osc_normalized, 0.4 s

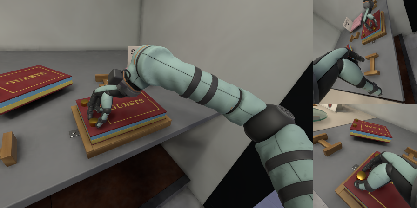R 591 -15 71, -30 40 -86, 88 46 -9, 16, tips 13 19 104, 13 60 105, 5 36 62. L 449 272 174, 0 0 -100, -77 64 0, 53, tips 13 6 105, 13 -85 105, 5 -36 63. Base. Head -22 12. Camera 293 -35 320, 75 -36 -55, -34 -93 15

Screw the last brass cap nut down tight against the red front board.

[0.014, -0.007, -0.002, 0.473, 0.177, 0.394, 0.58, 0.000, 0.000, 0.000, 0.000, 0.000, 0.000, 0.000, 0.000, 0.000, 0.002, 0.001, -0.001, 0.000, 0.000, 0.000, -0.33, 0.000, 0.000, 0.000, 0.000, 0.000, 0.000, 0.000, 0.000, 0.000, 0.000, 0.000, 0.000, 0.000, 0.000]
